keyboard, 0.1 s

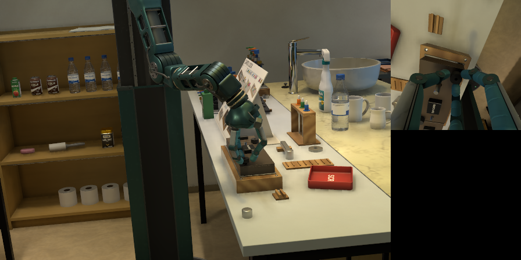R 108 459 1375, -1 100 1, -98 -1 17, 27, tips 0 -22 152, 18 10 152, -19 11 152. Base. Camera 1373, -2 26 97, 100 7 0

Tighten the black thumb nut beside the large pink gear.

> q12 z3 index 2 1 0 middle -1 1 0
